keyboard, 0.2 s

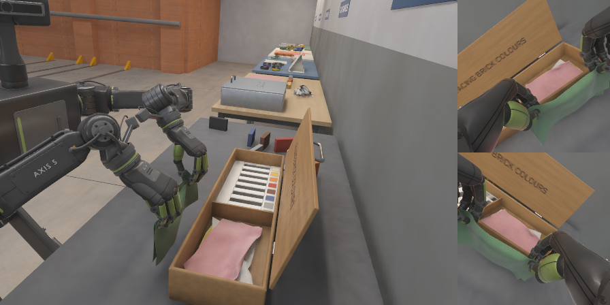R -117 404 574, 1 99 14, 99 1 -15, 0, tips 16 45 121, 21 58 124, 5 58 123, -12 56 121, -28 58 109. L -80 399 732, -3 99 -13, -95 1 31, 0, tips 16 -43 122, 21 -57 125, 4 -58 124, -12 -55 121, -28 -55 109. Base. Camera 1357, 3 39 92, 100 -7 0

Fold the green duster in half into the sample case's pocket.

R> d3 s1 L> d4
